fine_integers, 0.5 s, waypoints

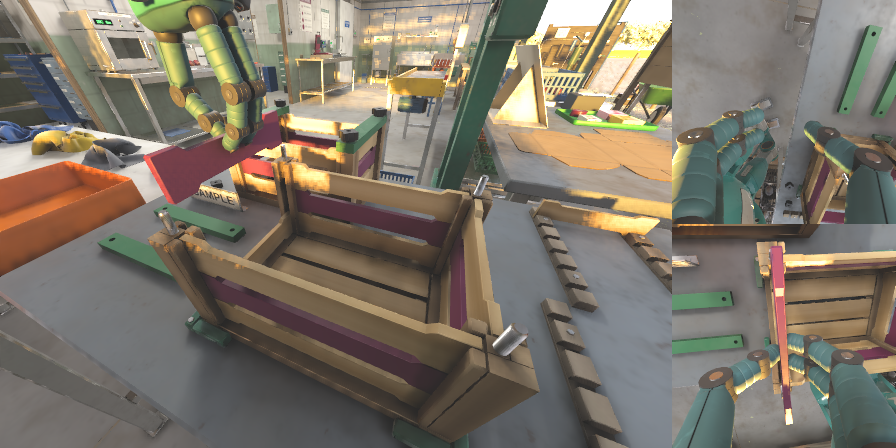R 454 84 221, -3 -11 -99, -47 -87 11, 1, tips 0 -10 144, 12 8 146, -12 8 146. L 299 329 252, 0 0 -100, 93 -36 0, 39, tips 0 29 145, 12 -27 146, -12 -28 147. Base. Head -5 38. Camera 194 -8 293, 78 -7 -62, -9 -100 0
45420,8425,22112,29395,-7403,-73,137,0,-1025,14446,1151,802,14608,-1152,842,14585,29863,32864,25216,25936,17712,66,3942,0,2898,14513,1151,-2750,14623,-1152,-2758,14676,0,0,0,-884,6642

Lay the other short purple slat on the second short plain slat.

45187,8581,19507,29132,-7528,847,0,0,1853,12669,1151,-1724,13261,-1152,-1309,13411,29835,32931,25182,26029,17614,97,3959,0,2909,14509,1151,-2761,14616,-1152,-2769,14669,-8,-11,-1,-870,6640
